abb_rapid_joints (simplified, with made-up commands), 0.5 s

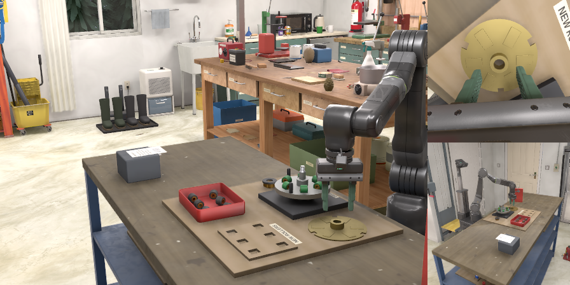R joints -36 23 82 0 75 -29, 468 213 1158, 0 0 -100, 91 -42 0, 53. Torso joints 527. Base. Camera 1196 1336 1705, -32 -91 -27, -94 34 -3
MoveAbsJ [-35.6,22.6,82.5,0.0,74.8,-29.5], v10, fine, tool0;
g_MoveTo 52.7;
Set_torso [527.3];
Set_base [0.0,0.0,0.0];

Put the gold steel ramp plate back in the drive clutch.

MoveAbsJ [-35.6,23.6,84.0,0.2,72.2,-29.6], v20, fine, tool0;
Set_base [0.0,-0.1,0.0];
